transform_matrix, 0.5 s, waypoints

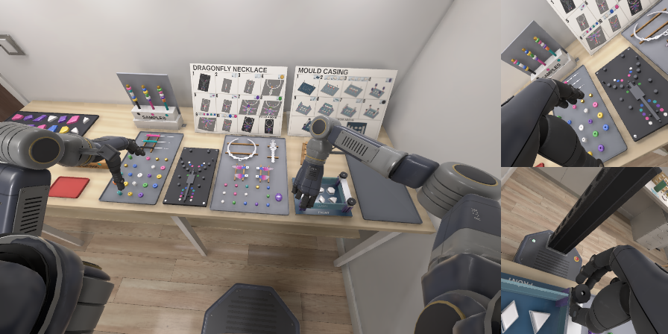R 435 -151 84, 0 1 -100, -97 25 0, 28, tips 15 25 124, 24 69 125, 6 69 125, -10 40 66, -21 39 60. L 404 369 229, 0 0 -100, -100 0 0, 96, tips 15 12 123, 21 -106 124, 4 -106 125, -13 -107 122, -28 -104 102. Base. Camera 108 8 664, 60 5 -80, 9 -100 0
right matrix: -0.252 -0.968 0.001 0.435 -0.968 0.252 0.008 -0.151 -0.008 0.001 -1.000 0.084; gripper: 0.028; thumb: 0.015 0.025 0.124; index: 0.024 0.069 0.125; middle: 0.006 0.069 0.125; ring: -0.010 0.040 0.066; little: -0.021 0.039 0.060
left matrix: 0.000 -1.000 -0.003 0.404 -1.000 0.000 -0.001 0.369 0.001 0.003 -1.000 0.229; gripper: 0.096; thumb: 0.015 0.012 0.123; index: 0.021 -0.106 0.124; middle: 0.004 -0.106 0.125; ring: -0.013 -0.107 0.122; little: -0.028 -0.104 0.102
base: 0.000 0.000 0.000

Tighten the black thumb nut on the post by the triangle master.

right matrix: -0.205 -0.979 0.004 0.435 -0.979 0.205 0.005 -0.151 -0.005 -0.003 -1.000 0.084; gripper: 0.019; thumb: 0.015 0.030 0.124; index: 0.024 0.064 0.125; middle: 0.006 0.064 0.125
left matrix: 0.000 -1.000 -0.001 0.403 -1.000 0.000 -0.001 0.369 0.001 0.001 -1.000 0.230
